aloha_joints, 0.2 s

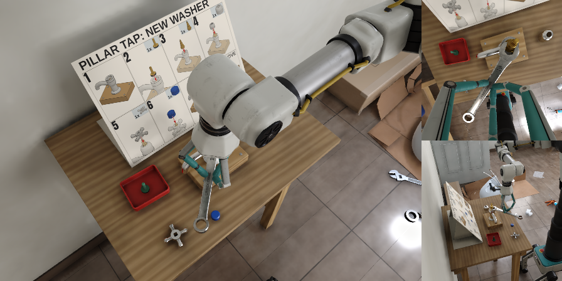R joints 75 33 -91 126 72 -89 -133, 441 -20 971, 4 2 -100, -69 -72 -4, 8, tips 0 -15 196, 0 7 197, -6 8 196. Torso joints 468. Base. Camera 177 175 1633, 43 -31 -85, -59 -81 0
[1.310, 0.573, -1.588, 2.201, 1.252, -1.557, -2.323, 0.05, 0.000, -0.015, 0.196, 0.000, 0.007, 0.197, -0.006, 0.008, 0.196, 0.468, 0.000, 0.000, 0.000]

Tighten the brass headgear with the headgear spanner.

[1.313, 0.580, -1.584, 2.187, 1.257, -1.554, -2.344, 0.33, 0.000, 0.022, 0.180, -0.040, -0.023, 0.166, 0.032, -0.018, 0.171, 0.468, 0.000, 0.000, 0.000]
